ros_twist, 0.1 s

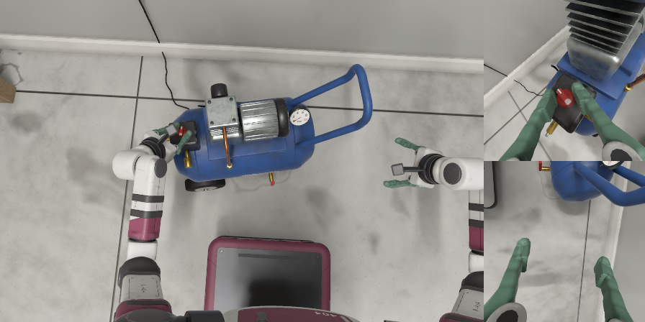R 433 -300 470, 27 24 -93, 96 -19 22, 100. L 500 276 417, 60 -37 -70, -53 -85 0, 25. Camera 245 94 1352, 19 1 -98, 6 -100 0

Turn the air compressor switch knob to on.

right_twist: {linear: {x: 0.000, y: 0.000, z: 0.000}, angular: {x: 0.00, y: 0.00, z: 0.00}}
right_gripper: {position: 0.100}
left_twist: {linear: {x: 0.003, y: 0.001, z: 0.001}, angular: {x: 0.00, y: 0.07, z: -0.67}}
left_gripper: {position: 0.000}
